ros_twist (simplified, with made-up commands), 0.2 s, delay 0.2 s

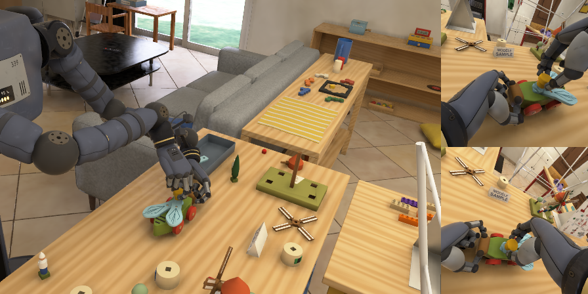R 560 107 96, -1 1 -100, 88 -47 -1, 23, tips 15 25 124, 24 64 125, 5 63 125, -10 42 56, -22 42 51. L 566 161 28, -10 -79 -60, -99 13 0, 27, tips 16 -19 107, 16 -76 108, 6 -45 63, -10 -43 56, -22 -42 51. Camera 912 -781 781, -24 84 -49, 94 33 11

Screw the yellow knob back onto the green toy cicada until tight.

right_twist: {linear: {x: 0.000, y: -0.003, z: 0.000}, angular: {x: 0.00, y: 0.00, z: 0.00}}
right_gripper: {position: 0.008}
right_thumb: {thumb_x: 0.000, thumb_y: 0.000, thumb_z: 0.000}
right_index: {index_x: 0.000, index_y: 0.000, index_z: 0.000}
right_middle: {middle_x: 0.000, middle_y: 0.000, middle_z: 0.000}
right_ring: {ring_x: 0.000, ring_y: 0.000, ring_z: 0.000}
right_little: {little_x: 0.000, little_y: 0.000, little_z: 0.000}
left_twist: {linear: {x: 0.000, y: 0.000, z: 0.000}, angular: {x: 0.00, y: 0.00, z: 0.00}}
left_gripper: {position: 0.011}
left_thumb: {thumb_x: 0.000, thumb_y: 0.000, thumb_z: 0.000}
left_index: {index_x: 0.000, index_y: 0.000, index_z: 0.000}
left_middle: {middle_x: 0.000, middle_y: 0.000, middle_z: 0.000}
left_ring: {ring_x: 0.000, ring_y: 0.000, ring_z: 0.000}
left_little: {little_x: 0.000, little_y: 0.000, little_z: 0.000}
